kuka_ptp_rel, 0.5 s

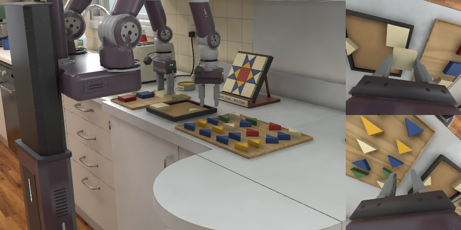R joints -2 28 32 102 2 18 -39, 408 -173 76, 0 1 -100, -64 77 1, 40. L joints -16 33 24 107 -2 16 18, 401 94 78, 1 1 -100, 0 100 1, 57. Torso joints 845. Base. Camera -618 -1460 499, 54 80 -27, 82 -57 -4

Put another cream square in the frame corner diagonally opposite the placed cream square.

R: PTP_REL {A1 15.25, A2 0.85, A3 -0.21, A4 -1.84, A5 0.32, A6 1.24, A7 -52.59}
L: PTP_REL {A1 -11.69, A2 13.04, A3 -7.55, A4 -19.77, A5 0.06, A6 14.17, A7 10.71}
L: GRIP(53.3)
